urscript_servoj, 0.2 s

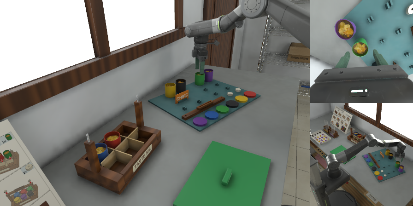R joints 22 76 27 0 76 -62, 728 -340 103, 0 0 -100, -64 77 0, 72. Torso joints 531. Base. Camera 299 759 526, 50 -73 -48, -84 -54 -5
servoj([0.3850, 1.3329, 0.4745, 0.0008, 1.3319, -1.0813])
rq_move(88)
set_torso([0.531])
set_base([0.000, 0.000, 0.0000])

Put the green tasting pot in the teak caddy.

servoj([0.3862, 1.3340, 0.4729, 0.0015, 1.3326, -1.0820])
